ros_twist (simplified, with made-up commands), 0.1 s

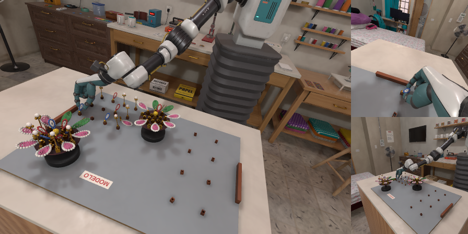R 474 -688 48, 38 -17 -91, -31 -95 5, 5, tips 15 32 125, 16 61 126, 6 44 71, -10 41 63, -22 39 57. Base. Camera 1015 -361 475, -80 5 -60, -7 98 16

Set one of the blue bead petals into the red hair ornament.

twist: {linear: {x: 0.011, y: -0.003, z: 0.004}, angular: {x: 0.13, y: 0.16, z: 0.00}}
gripper: {position: 0.000}
thumb: {thumb_x: 0.000, thumb_y: 0.000, thumb_z: 0.000}
index: {index_x: 0.000, index_y: 0.000, index_z: 0.000}
middle: {middle_x: 0.000, middle_y: 0.000, middle_z: 0.000}
ring: {ring_x: 0.000, ring_y: 0.000, ring_z: 0.000}
little: {little_x: 0.000, little_y: 0.000, little_z: 0.000}
cmd_vel: {linear: {x: 0.000, y: 0.000}, angular: {z: 0.00}}
